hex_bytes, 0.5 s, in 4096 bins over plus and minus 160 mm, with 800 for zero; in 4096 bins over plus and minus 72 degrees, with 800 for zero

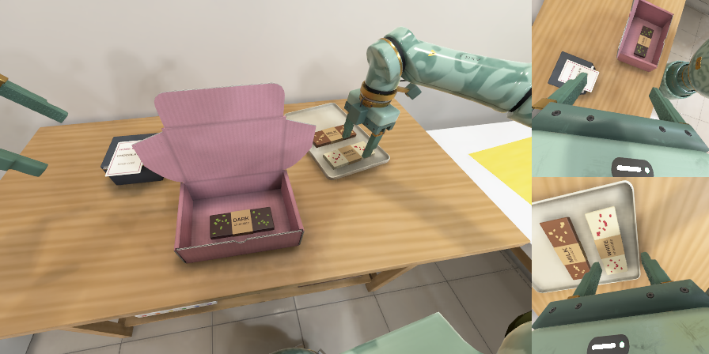R 232 387 427, 0 100 -1, 41 -1 -91, 70. L -321 216 250, 54 82 18, 30 1 -95, 110. Base. Camera 464, 0 78 63, 100 0 0

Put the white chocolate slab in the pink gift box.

88C7678A48008008005CC800800800800800800000800800800
